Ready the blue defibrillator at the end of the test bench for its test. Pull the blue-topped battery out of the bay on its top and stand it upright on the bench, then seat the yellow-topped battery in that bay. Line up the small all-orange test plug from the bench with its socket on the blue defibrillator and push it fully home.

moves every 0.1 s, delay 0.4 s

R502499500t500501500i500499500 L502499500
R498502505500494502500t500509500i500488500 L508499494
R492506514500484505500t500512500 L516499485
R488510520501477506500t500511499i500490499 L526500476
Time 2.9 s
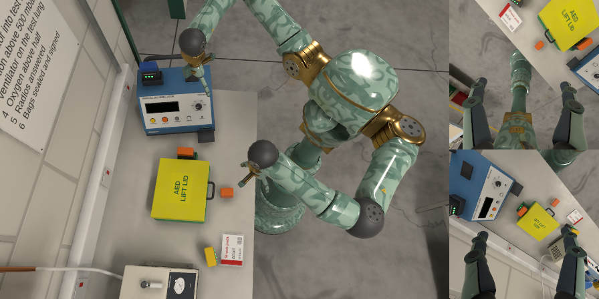C568 R480681379500600500565500424083t500451596i500549597e515637433 L521690308500600500435500576083t500550596i500451597e575656275

R486511523501474507500t500503501i500494501 L534500468
R484511524502473508500t500516500i500475498 L538499463
R484512524503472508500t500499500i500499500 L539499461
R484512524503472508500t500498499 L539499461
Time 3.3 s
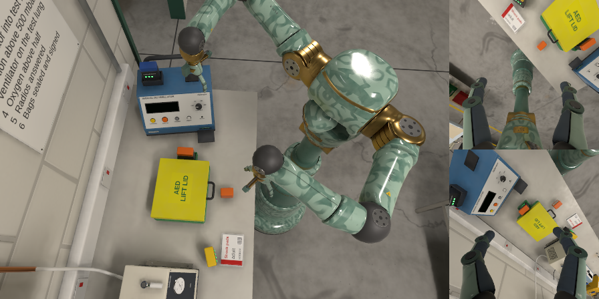C568 R476684384495600499579504439064t500462597i500537597e515643437 L527690302500600500435500576083t500550596i500451597e581656271

R484512524504473508500t500495499 L540500461
R484512525505473508500t500499499 L540500461
R484512524506473508500 L539499460
R484512524506473508500 L538499461
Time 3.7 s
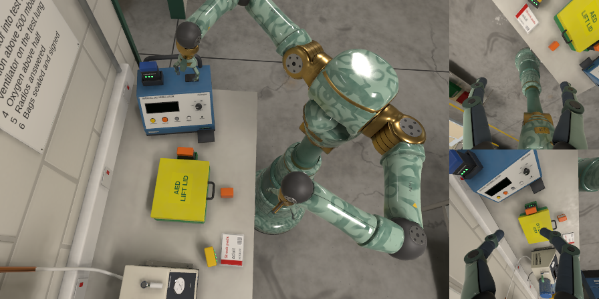C568 R469689395484599498596515475053t500466597i500529598e518650443 L542690285500600500435500576083t500550596i500451597e600659263

R483513524507473508500 L538500462
R483513524508473508500 L534500467
R483512524508473508500 L527499474
R483512524509474508500 L517499483
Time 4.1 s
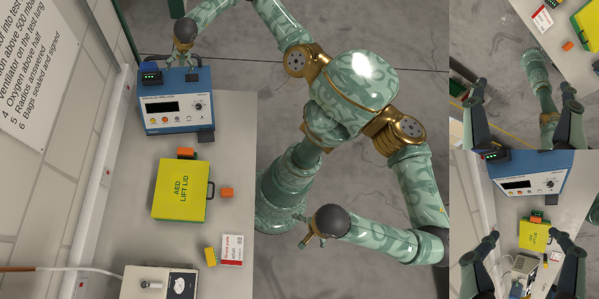C568 R461695405473596498595527516059t500465596i500534597e522648445 L558690268500600500435500576083t500550596i500451597e619662261

R483513524510474508500 L508499493
R483513523511474508500
R483513523511475509500
R484513524511475509500
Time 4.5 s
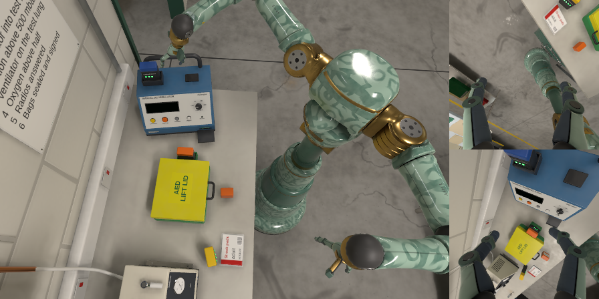C568 R453700416463593497577533554059t500465596i500535597e524649446 L569690256500600500435500576083t500550596i500451597e629663263

R484513524512475509500
R484513523513476509500
R484514523514476509500
R484515523515477509500
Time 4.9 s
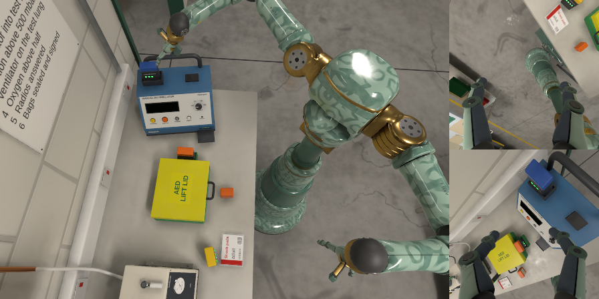C568 R445706426453588496547529583059t500465596i500535597e523651447 L569690255500600500435500576083t500550596i500451597e630663263

R484516522515477509500
R487517519513481507500
R491519515508488504500
R495515509504495502500 L502500500
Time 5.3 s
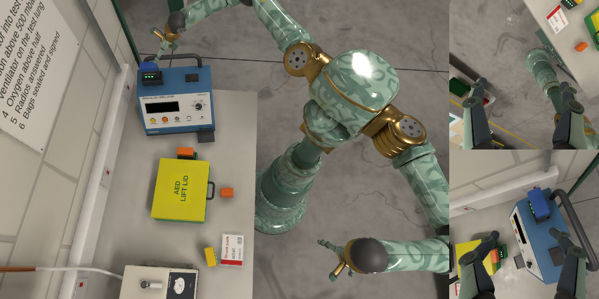C568 R438713436443582496512514598059t500465596i500535597e521656447 L569690255500600500435500576083t500550596i500451597e630663263

R499506503502498501500
hold
hold
R502499500
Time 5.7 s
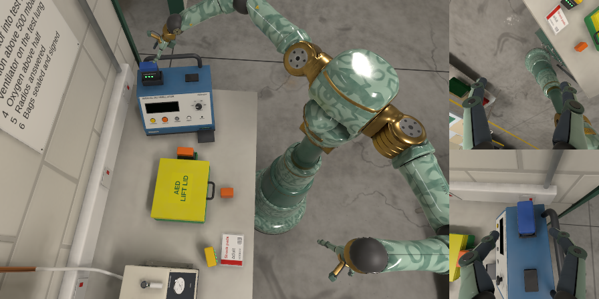C568 R433720442439579495493500600059t500465596i500535597e518662445 L569690255500600500435500576083t500550596i500451597e630663263

hold
R503499500 L502499500
L503499500
hold
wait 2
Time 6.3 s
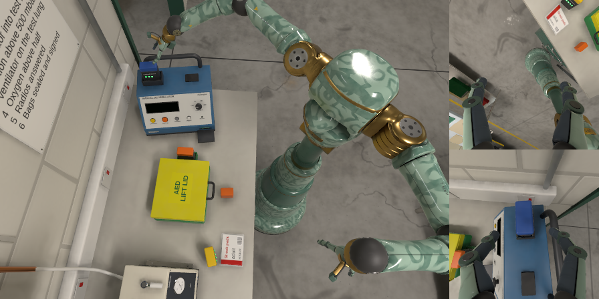C568 R433721442439579495492500600059t500465596i500535597e518662445 L569690255500600500435500576083t500550596i500451597e630663263

R495507500499500500500
R488516499499500501500
R483524498
R483528498
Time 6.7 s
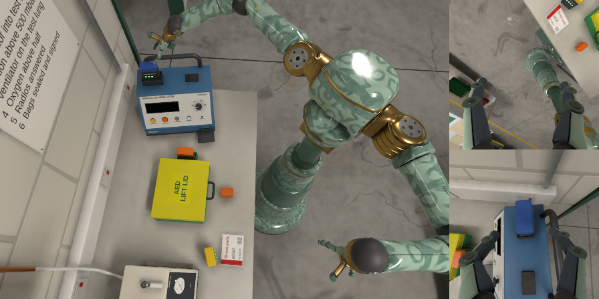C568 R433721442439579496492500600059t500465596i500535597e518662445 L569690255500600500435500576083t500550596i500451597e630663263

R488526499
R494521499
R498514500
R500508501
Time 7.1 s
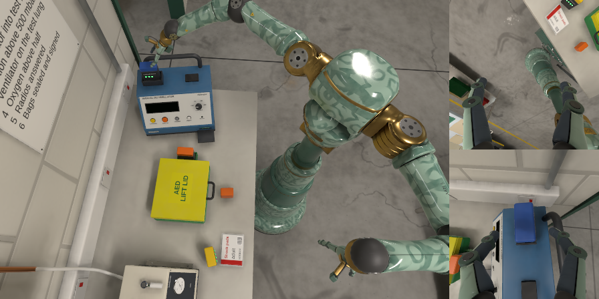C568 R427729442438578495492500600059t500465596i500535597e511672439 L569690255500600500435500576083t500550596i500451597e630663263

R501503501
R502501500
hold
hold
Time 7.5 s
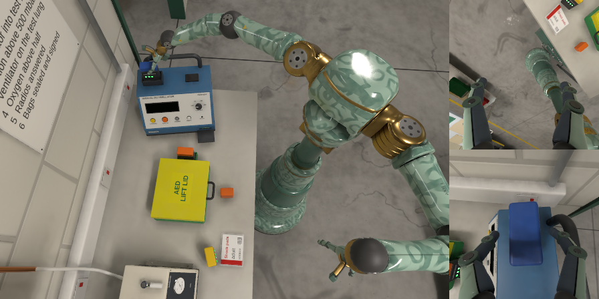C568 R424737442438578495492500600059t500465596i500535597e508678435 L569690255500600500435500576083t500550596i500451597e630663263

hold
hold
R502498500
hold
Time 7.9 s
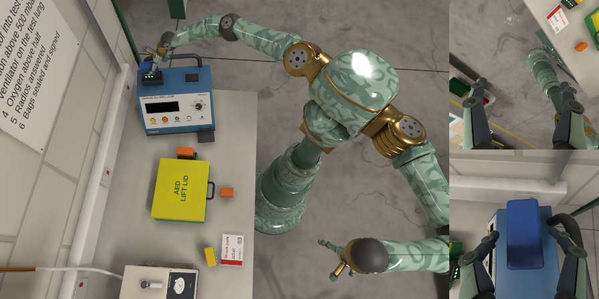C568 R424738442438578495492500600059t500465596i500535597e508679434 L569690255500600500435500576083t500550596i500451597e630663263

R501498500
hold
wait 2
Rt500507500i500496499
hold
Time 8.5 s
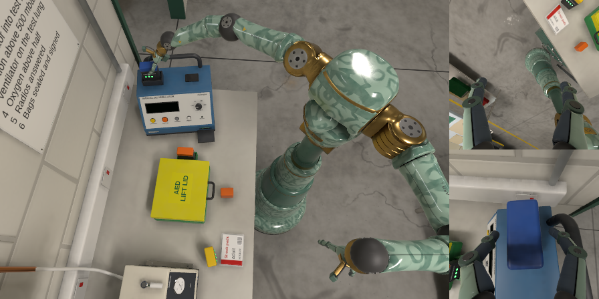C568 R423738442438578495492500600059t500465596i500535597e508679434 L569690255500600500435500576083t500550596i500451597e630663263

Ri500495500
Rt500501500i500494500
Ri500494500
Rt500496500i500495500
Ri500495500
Ri500495500
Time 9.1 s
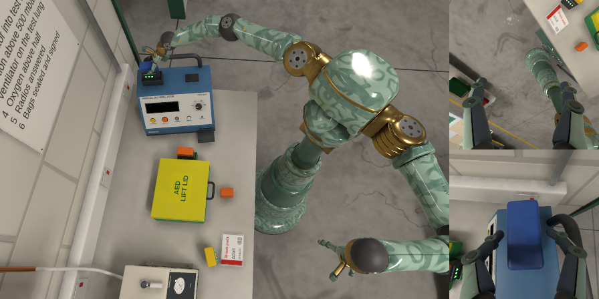C568 R424738442438578495492500600048t500471596i500530596e508679434 L569690255500600500435500576083t500550596i500451597e630663263

Ri500495500
Ri500495500
Rt500505500
Rt500517498i500480493
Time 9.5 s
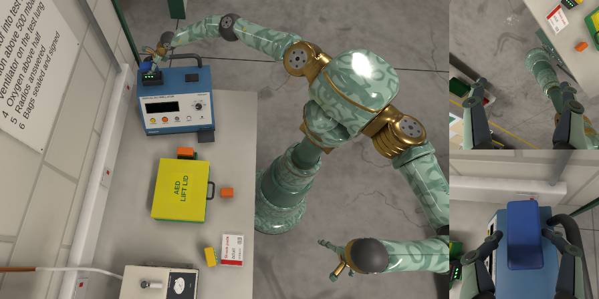C568 R424738442438578495492500600045t500468596i500524597e508679434 L569690255500600500435500576083t500550596i500451597e630663263

Rt500528493i500466482
Rt500532487i500462471
Ri500464473
Rt500534483i500462469
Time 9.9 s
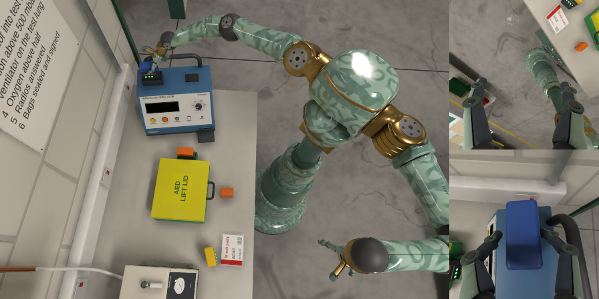C568 R424738442438578495492500600033t500474596i500518596e508679434 L569690255500600500435500576083t500550596i500451597e630663263

R503496500t500533483
R503493500i500461469
R502485501
R502476501
R503468501
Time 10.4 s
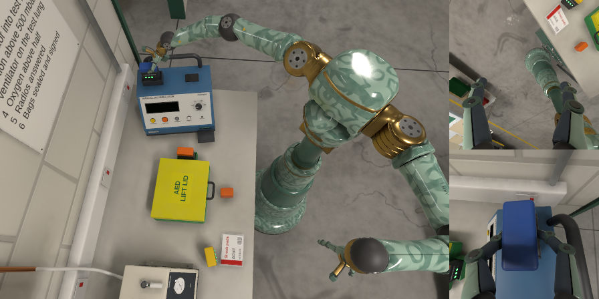C568 R424738442438579495492500600029t500476596i500516595e508678435 L569690255500600500435500576083t500550596i500451597e630663263

R503465500
R502472500t500532484i500460467
R502485500
hold
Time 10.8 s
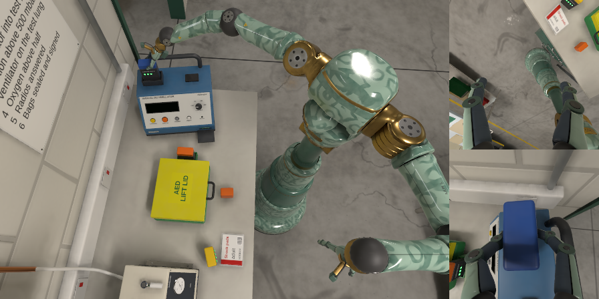C568 R424729442438579495492500600029t500477595i500516596e510673438 L569690255500600500435500576083t500550596i500451597e630663263

hold
hold
hold
hold
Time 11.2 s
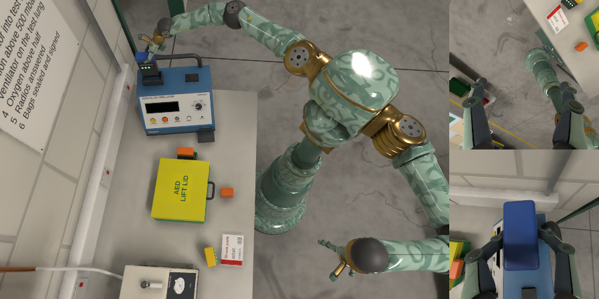C568 R424723442438578495492500600029t500477596i500516596e511671439 L569690255500600500435500576083t500550596i500451597e630663263

R503498499
hold
hold
hold
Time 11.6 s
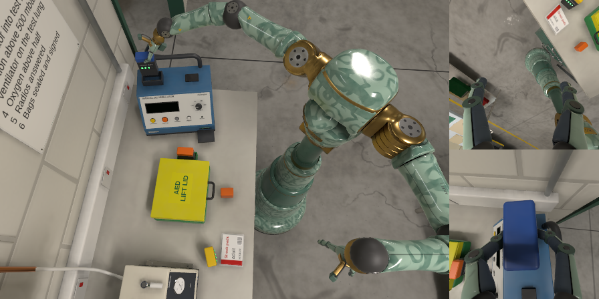C568 R424723442438578495492500600029t500477596i500516596e511670439 L569690255500600500435500576083t500550596i500451597e630663263

hold
hold
hold
hold
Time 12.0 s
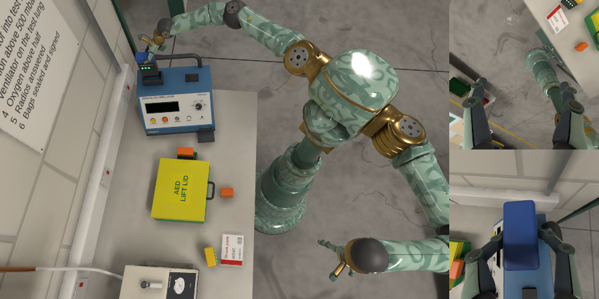C568 R424723442438578495492500600029t500477596i500516596e511670440 L569690255500600500435500576083t500550596i500451597e630663263

hold
hold
hold
hold
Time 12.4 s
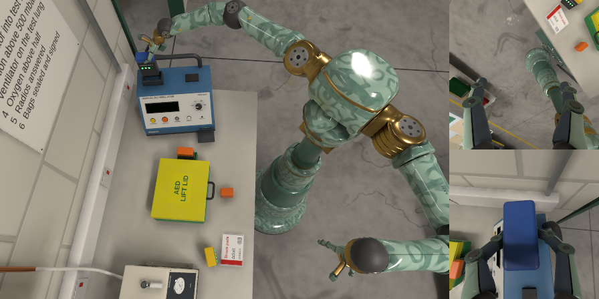C568 R424723442438578495492500600029t500477596i500516596e511670440 L569690255500600500435500576083t500550596i500451597e630663263

hold
hold
hold
hold
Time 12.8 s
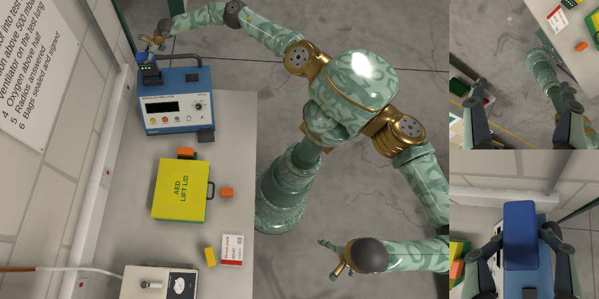C568 R424723442438578495492500600029t500477596i500516596e511670440 L569690255500600500435500576083t500550596i500451597e630663263

hold
hold
R503499497499498500500e499501499
R506499489498495499500e500499500
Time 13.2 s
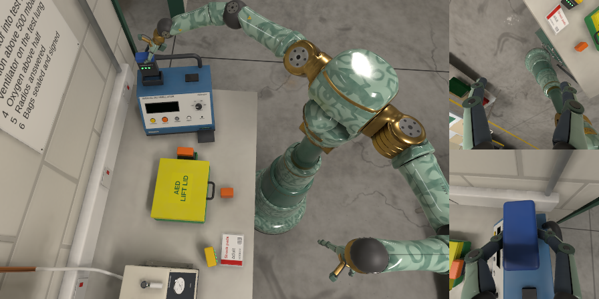C568 R424723442438578495492500600029t500477596i500516596e511670440 L569690255500600500435500576083t500550596i500451597e630663263

R509497493500497500500e504493504
R511495498
R511495497500499501500
R510495494500497500500
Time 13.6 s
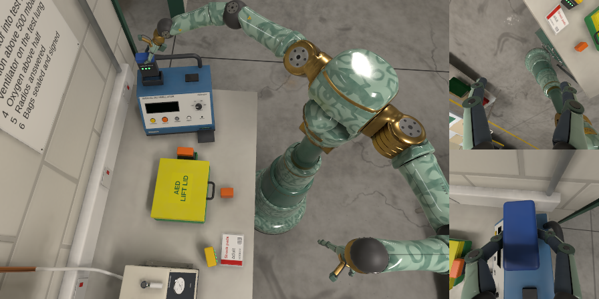C568 R424723440439579492489502599029t500477596i500516596e511670440 L569690255500600500435500576083t500550596i500451597e630663263

R516496486500495500500
R528494474500490500500
R538492466500487500500
R543491464500485500500
